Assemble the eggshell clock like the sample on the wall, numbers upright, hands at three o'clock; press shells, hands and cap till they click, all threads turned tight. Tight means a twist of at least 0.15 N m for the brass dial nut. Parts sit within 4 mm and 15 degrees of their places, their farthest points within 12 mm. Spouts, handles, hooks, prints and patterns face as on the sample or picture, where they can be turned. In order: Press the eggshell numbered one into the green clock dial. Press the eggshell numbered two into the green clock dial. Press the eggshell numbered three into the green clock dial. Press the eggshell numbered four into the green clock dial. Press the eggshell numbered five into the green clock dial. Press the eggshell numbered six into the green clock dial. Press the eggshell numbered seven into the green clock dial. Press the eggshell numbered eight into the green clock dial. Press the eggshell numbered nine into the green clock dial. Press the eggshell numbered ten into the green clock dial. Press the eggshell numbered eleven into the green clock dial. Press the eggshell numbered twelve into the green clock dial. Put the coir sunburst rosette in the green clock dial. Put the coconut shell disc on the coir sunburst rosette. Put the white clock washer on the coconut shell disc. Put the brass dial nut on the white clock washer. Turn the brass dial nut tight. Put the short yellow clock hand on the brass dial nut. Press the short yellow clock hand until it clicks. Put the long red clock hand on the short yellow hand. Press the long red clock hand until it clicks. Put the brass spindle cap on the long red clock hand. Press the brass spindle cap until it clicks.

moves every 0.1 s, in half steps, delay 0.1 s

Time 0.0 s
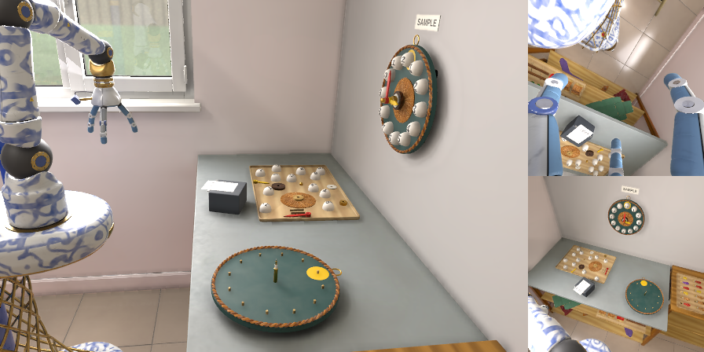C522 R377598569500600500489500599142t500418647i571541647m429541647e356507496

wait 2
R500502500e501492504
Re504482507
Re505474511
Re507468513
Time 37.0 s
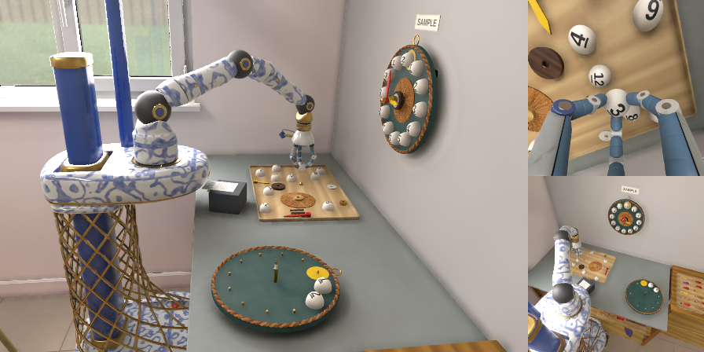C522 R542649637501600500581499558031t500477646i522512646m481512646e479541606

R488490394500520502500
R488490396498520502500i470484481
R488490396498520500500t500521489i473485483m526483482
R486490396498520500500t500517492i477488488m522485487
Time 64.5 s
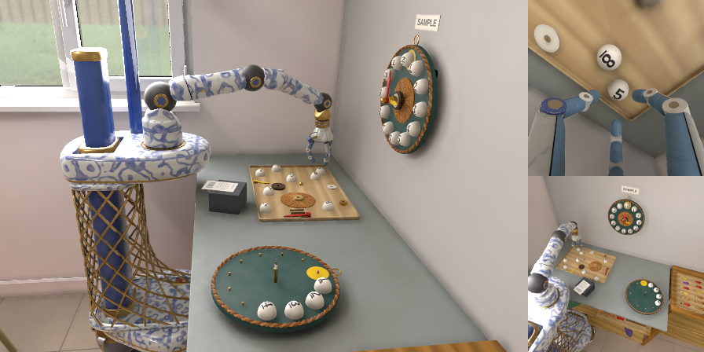C522 R565651659507600501469501595054t500465646i531518647m470518646e490562630

R498542502
R500544500
R500534500
R500522502
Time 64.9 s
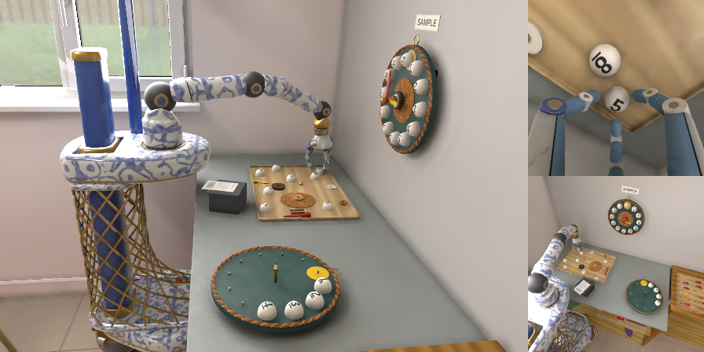C522 R565659660507600501469501595054t500465646i531518647m470518646e490567631

R500510500
hold
hold
R500500500498500500500
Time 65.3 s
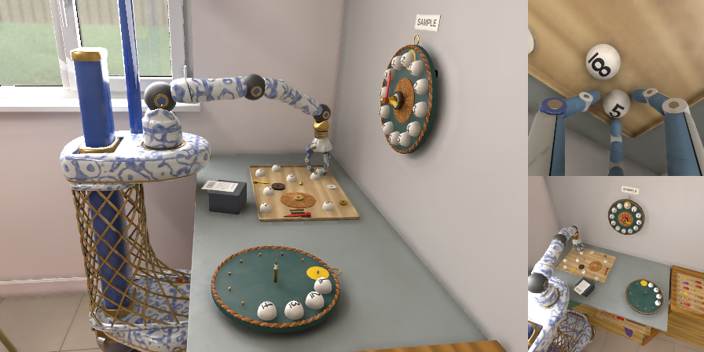C522 R565661660507600501469501595054t500465646i531518647m470518646e490569631

hold
hold
Rt500502500i497499500m502499500
Rt500504500i496498500m504497500
Ri496497500
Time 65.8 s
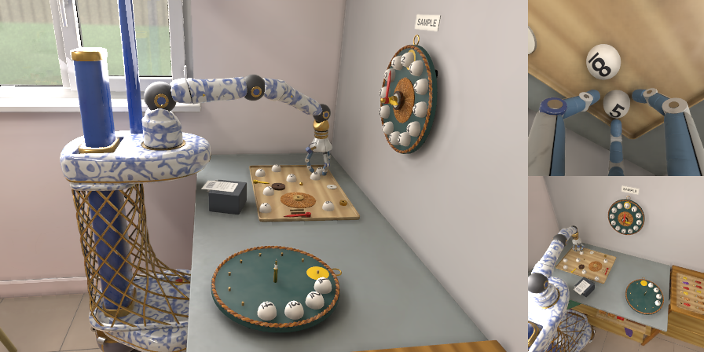C522 R565662660507600501469502595053t500466646i530517647m470518646e490570632

Rt500504500i496497500m504497500
Rt500504500i496497500m504498500
Rt500504500i495498500m504498500
Rt500504500i495498500m504498500
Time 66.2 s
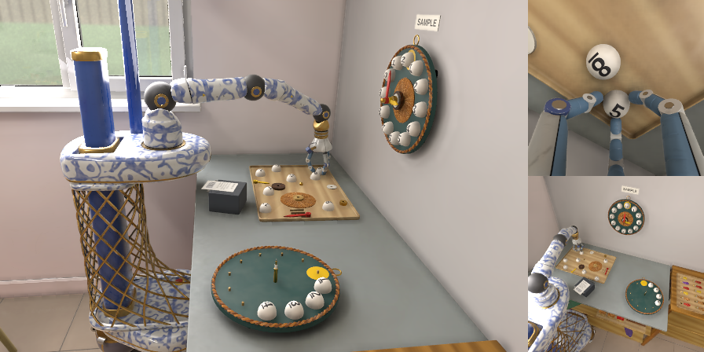C522 R565662660507600501469502595042t500471646i525514647m475514646e490570632

Rt500504500i495498500m504498500
Rt500504500i499500500m500500501
Rt500504499i493496497m507496498
Rt500514494i480488490m520489490
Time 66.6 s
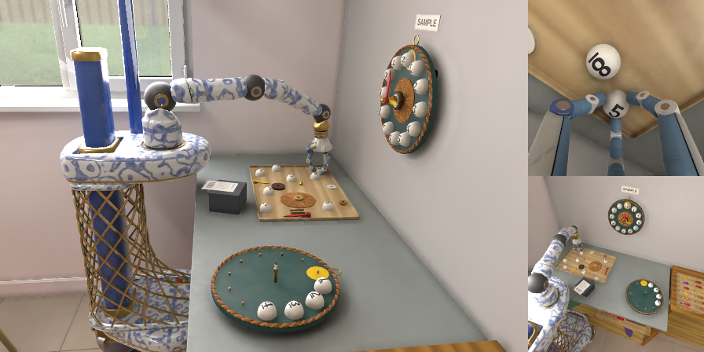C522 R565661660507600501469502595036t500474647i522513647m477513647e490570632

Rt500522488i470482480m531482480
R500496500t500525487i468481478m532482478
R500476498i469482479
R496454494500502500500t500523488m531483479
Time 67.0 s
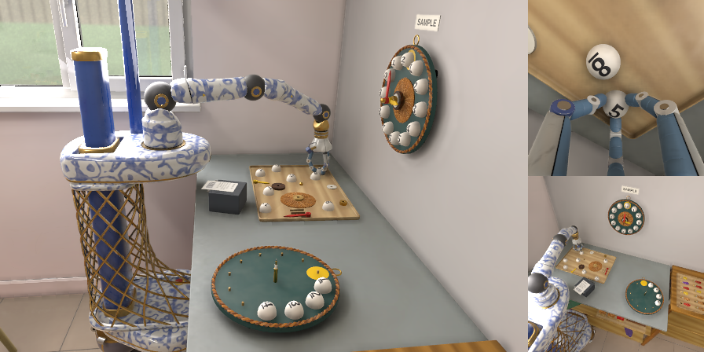C522 R565661660507600501469502595031t500477645i520512646m479511646e490569632

R485442468502510500500
R476446441502518502500
R468464419502528502500
R464484407502536502500
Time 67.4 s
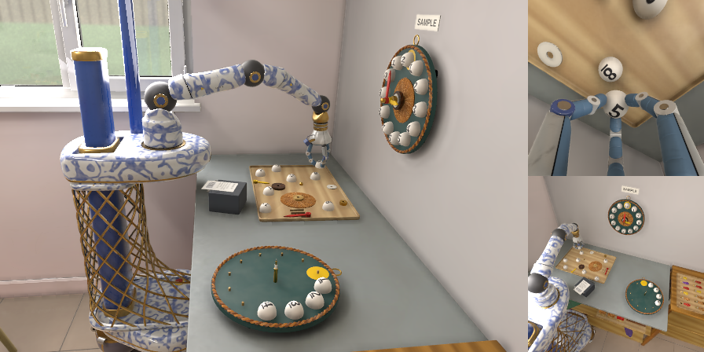C522 R562649651507600501479500598031t500477645i519512646m479511646e488549624

R462492403502540504500
R461492401500542504500
R462494403500544504500
R462494403502544504500
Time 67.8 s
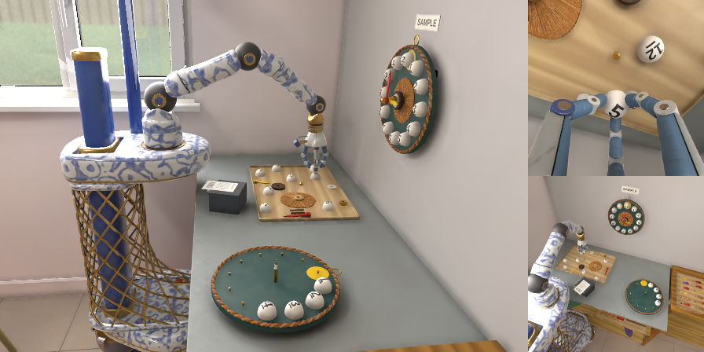C522 R553648629506600500510499600031t500477645i519512646m479511646e484536614

R462492403502544504500t500521490i473483483m529485482
R462492403500544504500t500518491i476485485m526487484
R462494405500544504500t500519491i475484484m528486483
R464494405502544504500
